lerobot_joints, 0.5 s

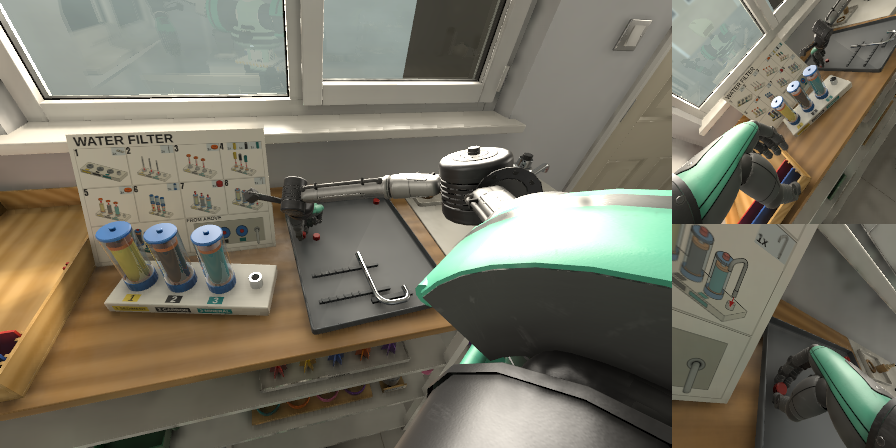R joints 72 60 -90 85 40 -68 95, 550 -429 19, 0 0 -100, 59 -81 0, 12, tips 15 33 124, 24 60 125, 7 61 126, -10 40 60, -21 40 55. L joints -51 124 57 105 118 -47 -16, 496 154 261, -1 0 -100, -58 81 0, 50, tips 15 -14 124, 21 -79 125, 4 -79 125, -12 -80 122, -27 -82 109. Torso joints 295. Base. Head -45 37. Camera 93 -62 541, 52 -57 -64, -71 -70 5
{"right_j1.pos": 72.1, "right_j2.pos": 60.5, "right_j3.pos": -90.3, "right_j4.pos": 84.8, "right_j5.pos": 40.5, "right_j6.pos": -67.8, "right_j7.pos": 94.8, "right_grip.pos": 13, "right_thumb_x.pos": 15.1, "right_thumb_y.pos": 33.2, "right_thumb_z.pos": 124.1, "right_index_x.pos": 23.9, "right_index_y.pos": 59.6, "right_index_z.pos": 125.2, "right_middle_x.pos": 6.7, "right_middle_y.pos": 61.3, "right_middle_z.pos": 125.6, "right_ring_x.pos": -9.6, "right_ring_y.pos": 40.5, "right_ring_z.pos": 60.1, "right_little_x.pos": -21.2, "right_little_y.pos": 39.9, "right_little_z.pos": 54.6, "left_j1.pos": -50.9, "left_j2.pos": 123.8, "left_j3.pos": 57.5, "left_j4.pos": 105.5, "left_j5.pos": 117.6, "left_j6.pos": -47.1, "left_j7.pos": -16.1, "left_grip.pos": 52, "left_thumb_x.pos": 15.0, "left_thumb_y.pos": -14.4, "left_thumb_z.pos": 124.3, "left_index_x.pos": 21.0, "left_index_y.pos": -79.2, "left_index_z.pos": 125.2, "left_middle_x.pos": 4.0, "left_middle_y.pos": -79.3, "left_middle_z.pos": 125.4, "left_ring_x.pos": -12.4, "left_ring_y.pos": -80.3, "left_ring_z.pos": 121.6, "left_little_x.pos": -27.2, "left_little_y.pos": -81.7, "left_little_z.pos": 109.4, "t1.pos": 295.4, "forward.pos": 0.0, "left.pos": 0.0, "turn_left.pos": 0.0, "pan.pos": -45.4, "tilt.pos": 36.8}

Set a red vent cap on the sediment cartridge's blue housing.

{"right_j1.pos": 74.6, "right_j2.pos": 64.0, "right_j3.pos": -88.4, "right_j4.pos": 89.7, "right_j5.pos": 42.2, "right_j6.pos": -69.5, "right_j7.pos": 89.7, "right_grip.pos": 0, "right_thumb_x.pos": 16.0, "right_thumb_y.pos": 46.0, "right_thumb_z.pos": 120.2, "right_index_x.pos": 22.7, "right_index_y.pos": 54.0, "right_index_z.pos": 123.5, "right_middle_x.pos": 6.4, "right_middle_y.pos": 54.7, "right_middle_z.pos": 123.2, "right_ring_x.pos": -9.6, "right_ring_y.pos": 41.4, "right_ring_z.pos": 57.3, "right_little_x.pos": -21.3, "right_little_y.pos": 41.1, "right_little_z.pos": 51.9, "left_j1.pos": -50.8, "left_j2.pos": 123.7, "left_j3.pos": 57.5, "left_j4.pos": 105.5, "left_j5.pos": 117.6, "left_j6.pos": -47.1, "left_j7.pos": -16.0, "left_grip.pos": 52, "left_thumb_x.pos": 15.2, "left_thumb_y.pos": -14.1, "left_thumb_z.pos": 124.3, "left_index_x.pos": 21.0, "left_index_y.pos": -79.1, "left_index_z.pos": 125.2, "left_middle_x.pos": 4.1, "left_middle_y.pos": -79.8, "left_middle_z.pos": 125.1, "left_ring_x.pos": -12.5, "left_ring_y.pos": -80.3, "left_ring_z.pos": 121.6, "left_little_x.pos": -27.5, "left_little_y.pos": -82.2, "left_little_z.pos": 109.2, "t1.pos": 295.4, "forward.pos": 0.0, "left.pos": 0.1, "turn_left.pos": 0.0, "pan.pos": -45.4, "tilt.pos": 36.8}
